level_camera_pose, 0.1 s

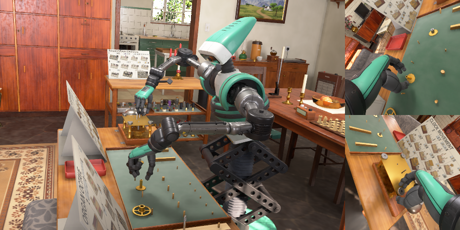R -111 477 1689, 0 100 2, -58 1 -81, 31, tips 15 24 124, 24 69 126, 7 69 125, -10 40 66, -22 39 59. L -68 532 1075, 0 100 0, 88 0 -47, 30, tips 15 -24 124, 24 -69 125, 6 -69 125, -10 -40 66, -22 -39 60. Base. Camera 595, 2 27 96, 100 -8 0
R472619672500600502442501419031t500500500i500500500m500500500r500500500l500500500 L483633519500600500588500453030t500500500i500500500m500500500r500500500l500500500 B500500500

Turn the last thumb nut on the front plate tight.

R472619672501600501474501403031m500499500 Li499500500m500501500
